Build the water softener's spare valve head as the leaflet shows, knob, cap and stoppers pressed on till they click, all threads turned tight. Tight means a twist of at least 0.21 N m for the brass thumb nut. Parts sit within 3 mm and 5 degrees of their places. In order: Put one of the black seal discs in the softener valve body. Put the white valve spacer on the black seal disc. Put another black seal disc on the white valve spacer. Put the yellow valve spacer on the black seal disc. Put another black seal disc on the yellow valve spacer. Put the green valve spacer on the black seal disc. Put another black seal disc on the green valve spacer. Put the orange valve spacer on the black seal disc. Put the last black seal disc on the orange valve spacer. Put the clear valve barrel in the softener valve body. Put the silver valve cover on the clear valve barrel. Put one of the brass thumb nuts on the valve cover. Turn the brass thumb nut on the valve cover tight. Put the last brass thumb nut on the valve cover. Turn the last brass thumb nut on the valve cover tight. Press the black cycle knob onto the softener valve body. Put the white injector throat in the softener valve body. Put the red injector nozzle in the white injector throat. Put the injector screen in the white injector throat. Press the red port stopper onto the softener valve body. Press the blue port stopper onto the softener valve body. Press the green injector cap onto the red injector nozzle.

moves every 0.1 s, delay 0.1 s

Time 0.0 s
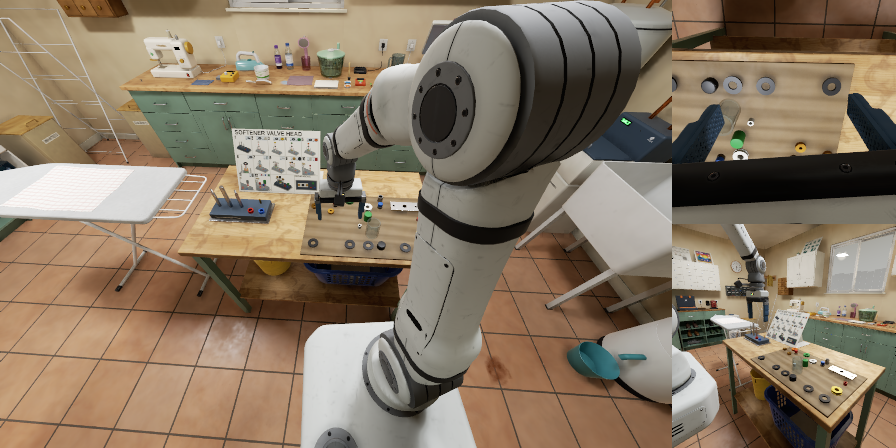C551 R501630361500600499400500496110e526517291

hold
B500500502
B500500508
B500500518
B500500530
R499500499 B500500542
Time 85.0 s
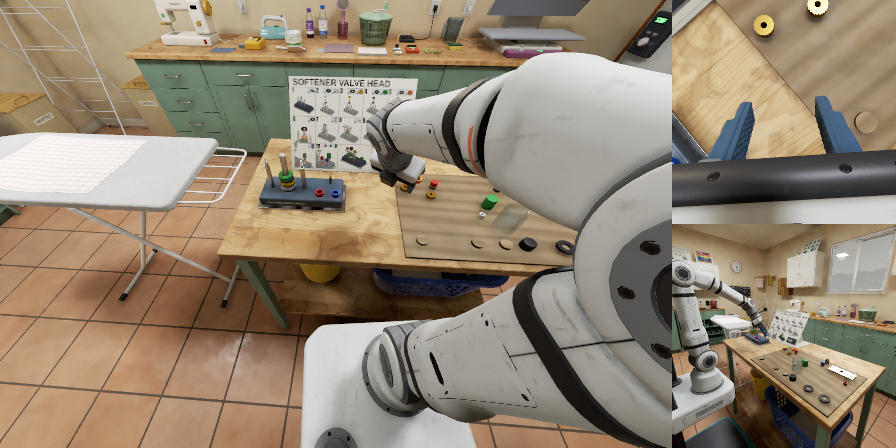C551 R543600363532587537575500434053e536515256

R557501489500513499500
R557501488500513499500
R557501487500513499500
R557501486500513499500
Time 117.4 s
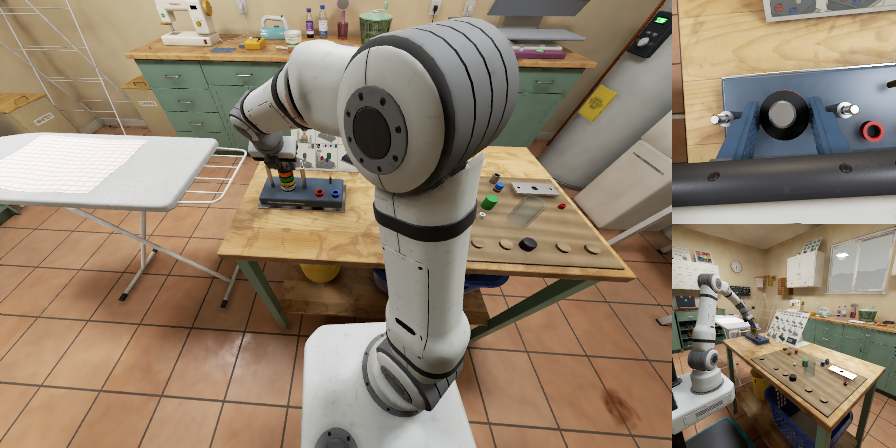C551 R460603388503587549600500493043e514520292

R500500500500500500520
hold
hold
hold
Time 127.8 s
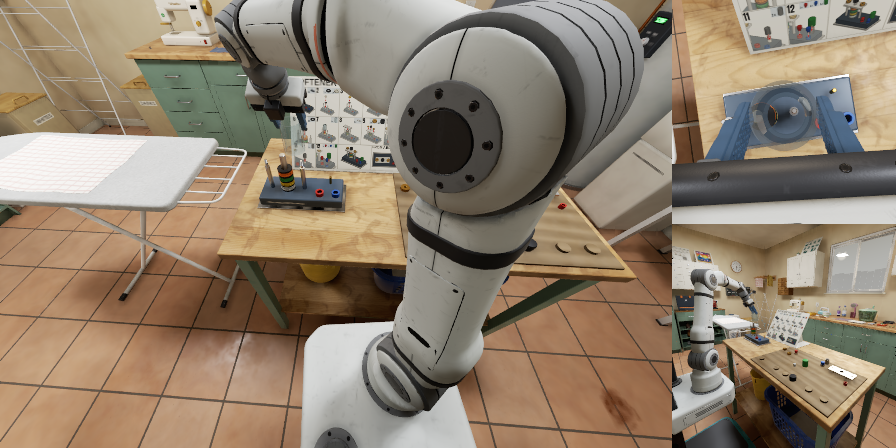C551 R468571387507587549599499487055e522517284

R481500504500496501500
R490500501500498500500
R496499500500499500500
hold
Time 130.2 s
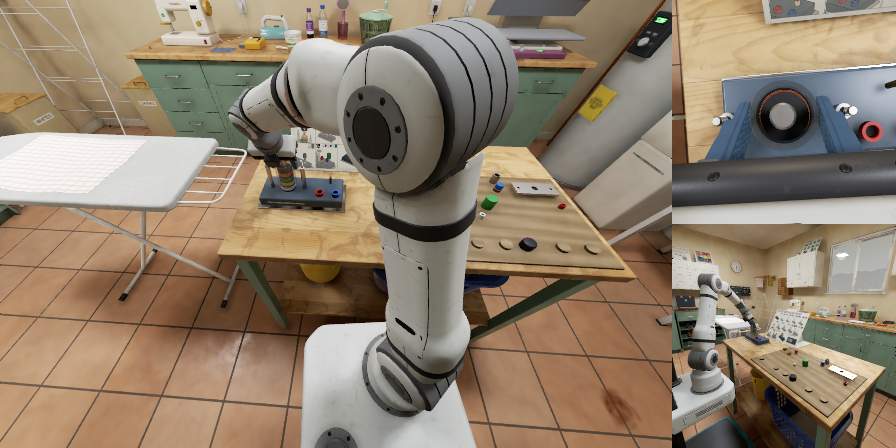C551 R460604388504587549600500493055e514520292

R500508499
R500502500
hold
hold
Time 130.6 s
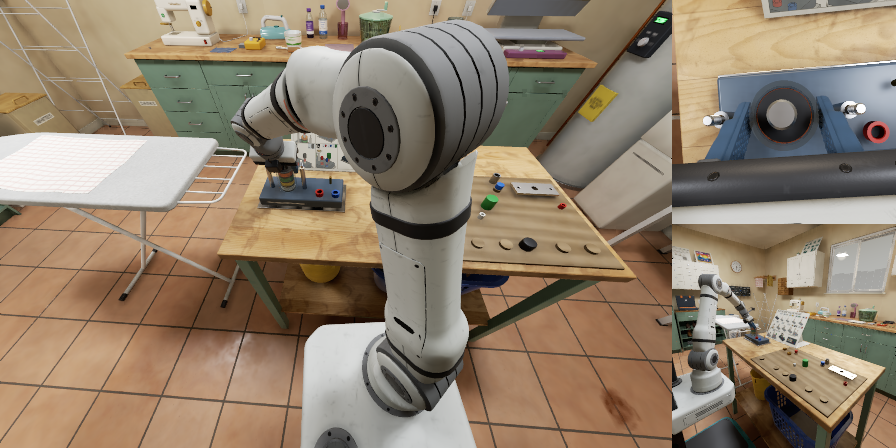C551 R460606388504587549600500493055e513520293

R500500500500500500510
R500500500500500500507
hold
hold
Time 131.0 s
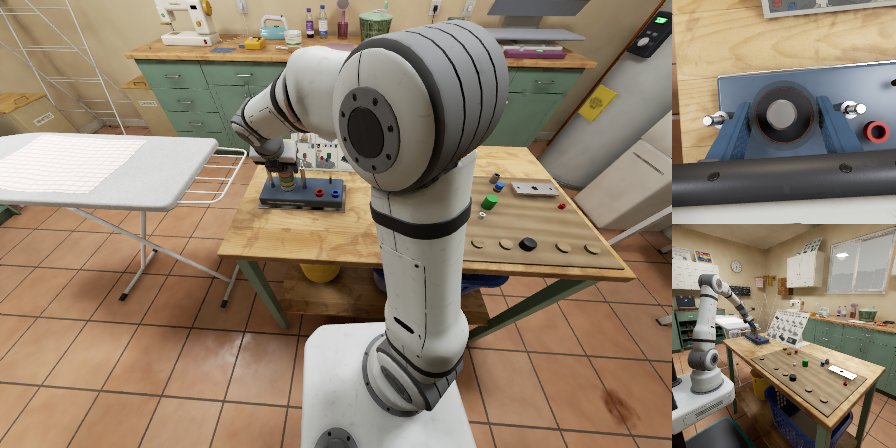C551 R460606388504587549600500493060e513520293

hold
R500500500
R500495496
R499485488
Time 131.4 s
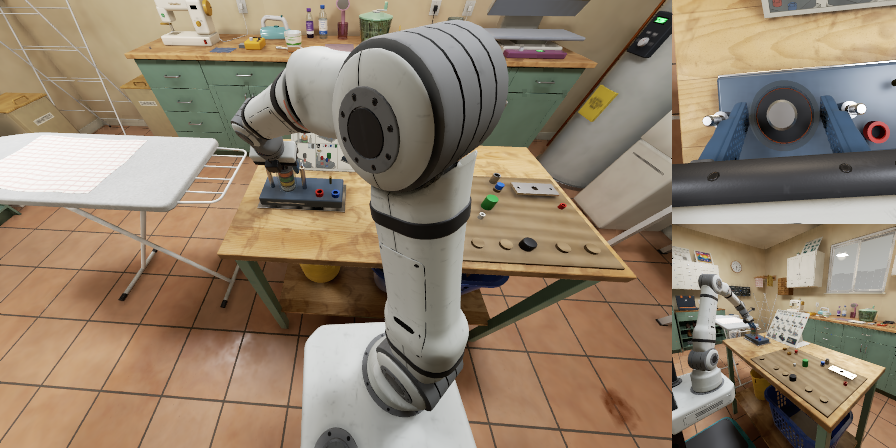C551 R460606388504587549600500493062e513520293

R505476481500501500500
R516471479500503500500
R531474484499507500500
R546484494498510501500
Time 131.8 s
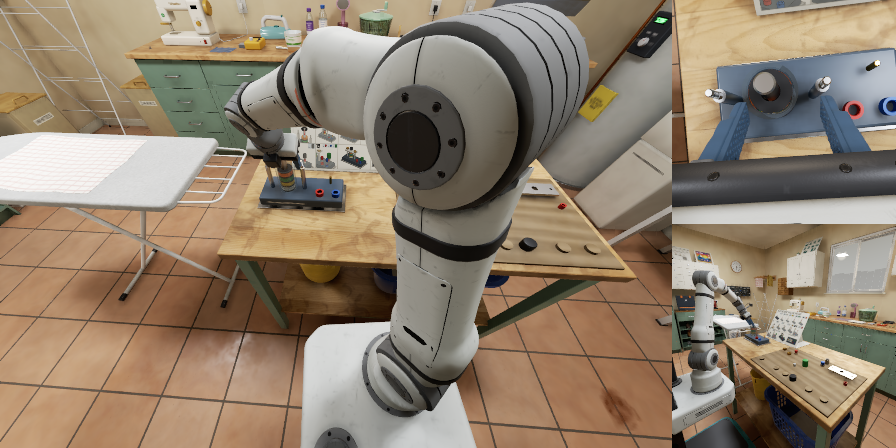C551 R465596381505587549599500489062e518517286

R555494502498511501500
R558499504498511500500
R557502504498512500500
R557504504497514500500
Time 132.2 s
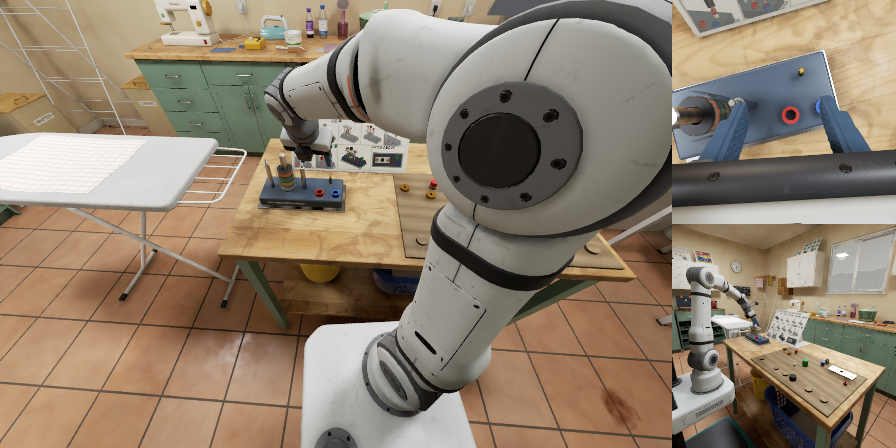C551 R488593381512588545596501474062e527515279

R558506504497515501500
R558507503498514501500
R558507503498513500500
R558507504498513500500
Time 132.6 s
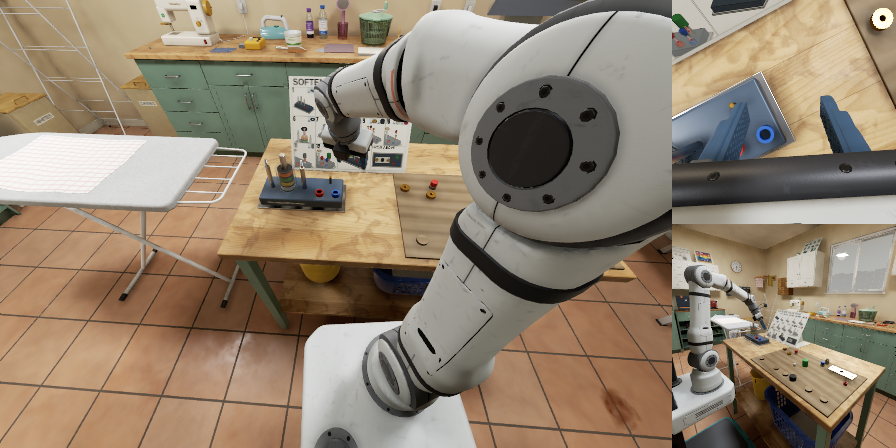C551 R512596382519590539589501454062e531515277

R558507504498513500500
R558507503498513500500
R557508503499513501500
R557508504499512501500
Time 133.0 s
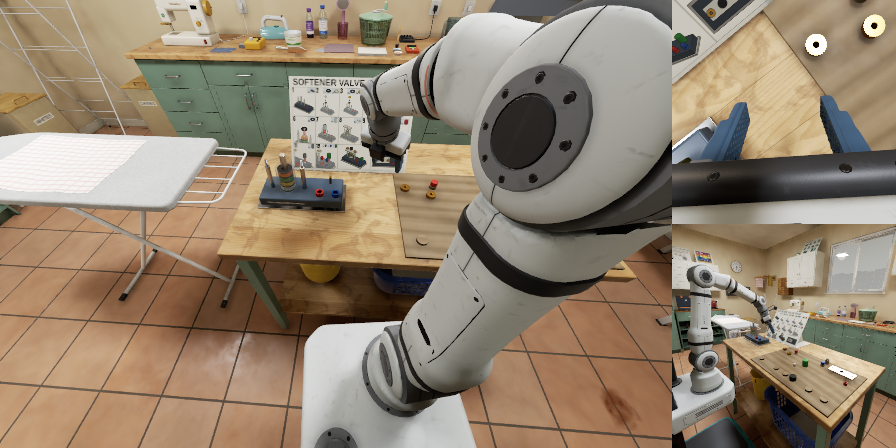C551 R537599384524592532579501438062e533515278

R557507504498512500500
R558507503498513500500
R558508503498513501500
R557507504499513501500
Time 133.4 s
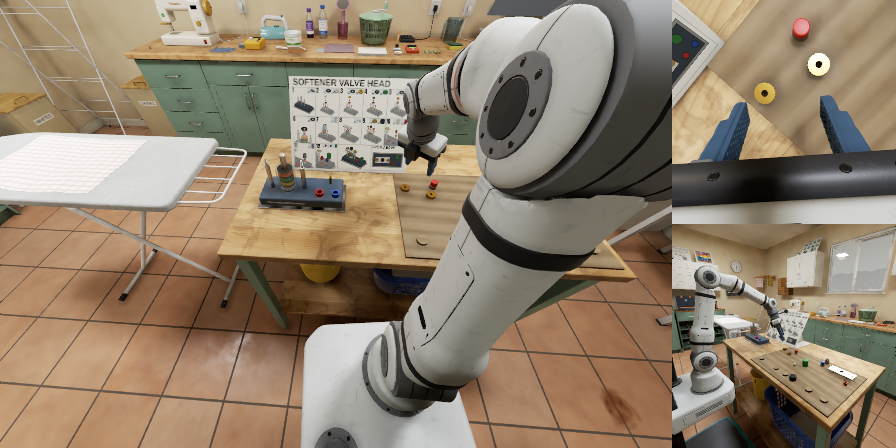C551 R562602385528593525566501425062e536516283

R557507504499513501500
R557507504499513501500
R557508504499513501500
R557508504499512501500
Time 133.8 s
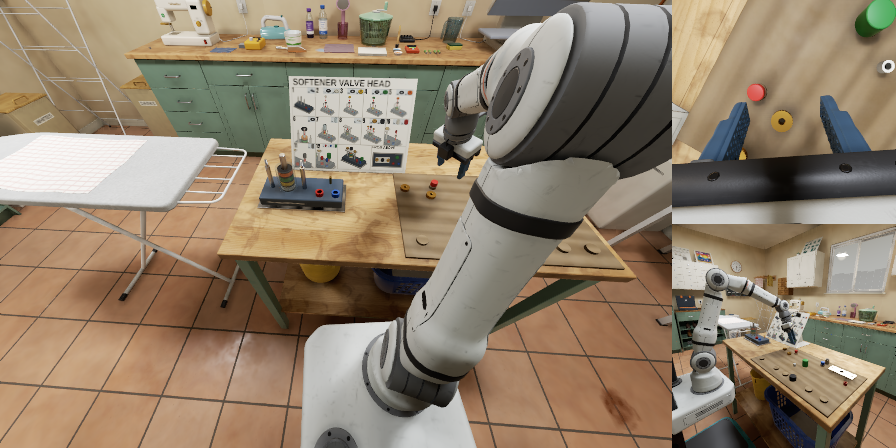C551 R586605387529594518550501414062e542518292

R557507503499512501500
R557507503499513501500
R556507504500513501500
R556508504500513501500
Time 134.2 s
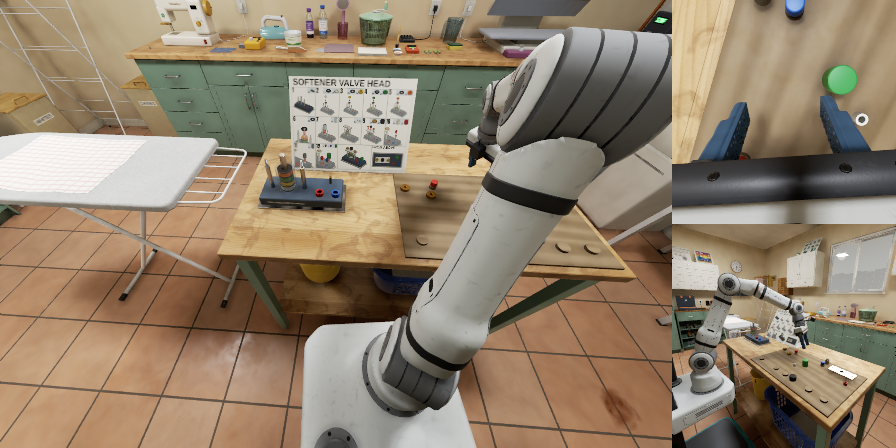C551 R610608388529595511533500406062e552522302

R555507503499514502500
R554507503499516502500
R554507503499515502500
R554506503500512501500
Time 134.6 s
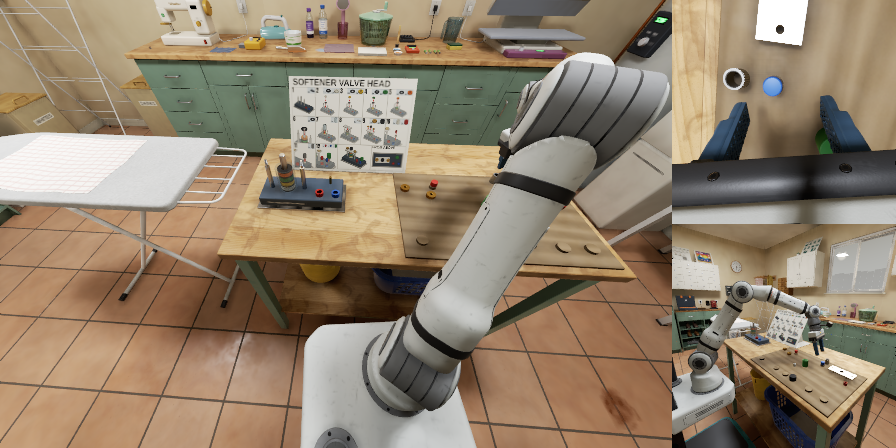C551 R634611390527596503512500401062e565531313

R555506503500509501500
R553506503500509501500
R546505502500509501500
R535504502500507500500
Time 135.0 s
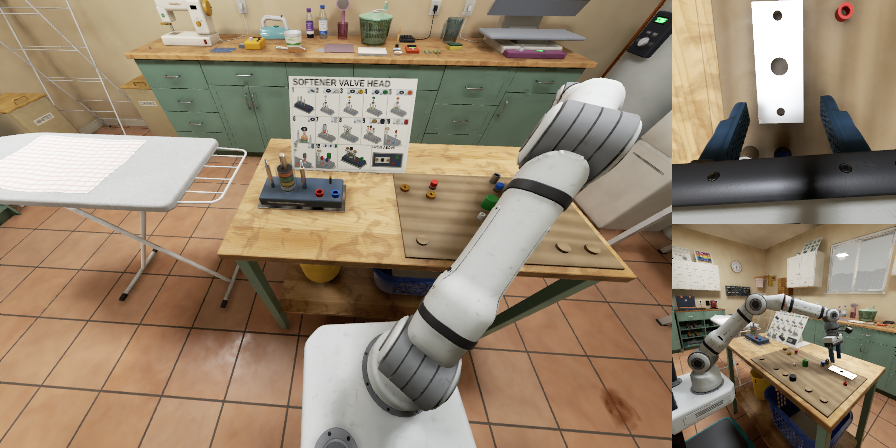C551 R656614391525597499497500400062e580544321

R521502501500504500500
R509501500500502500500
hold
hold
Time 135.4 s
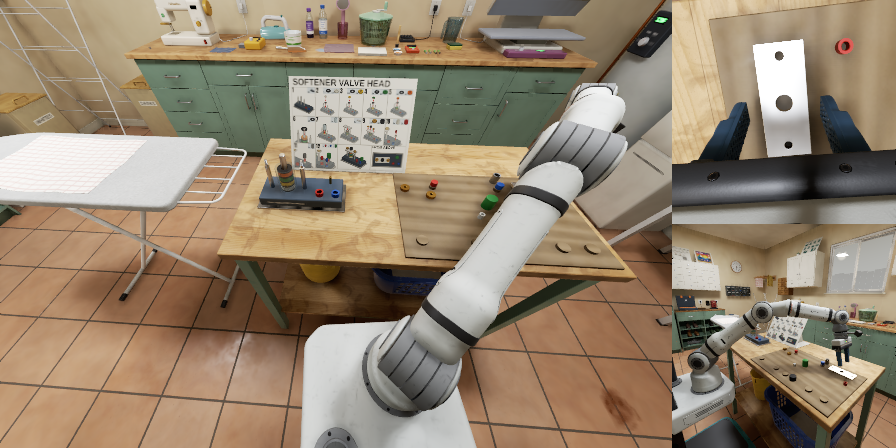C551 R664615392524597497491499400062e588553325

hold
R499507501
R499516501500499500500
R499523501
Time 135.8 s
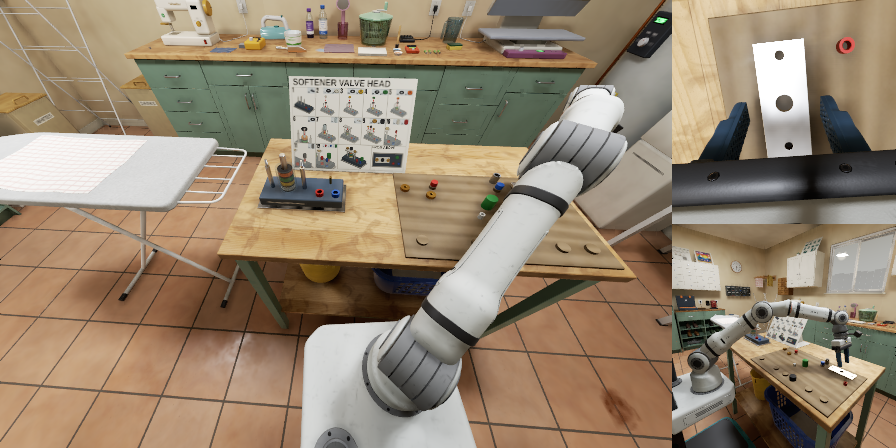C551 R664617392524597497491500400062e588552325

R499525500501499500500
R500522500
R500516500
R500509500
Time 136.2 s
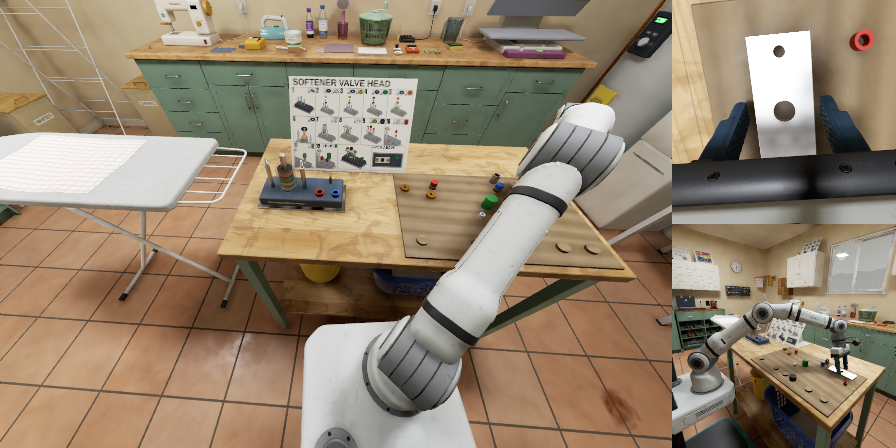C551 R664627392524597498493500400062e588553325

hold
hold
R500500500500500500460
R500500500500500500460
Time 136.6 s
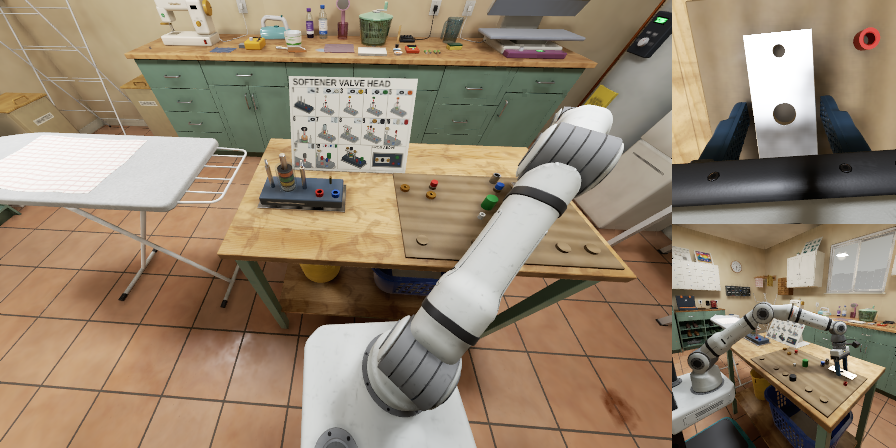C551 R664628392524597499493500400062e588554326

R500500500500500500460
R500500500500500500460
R500500500500500500460
R500500500499500500490
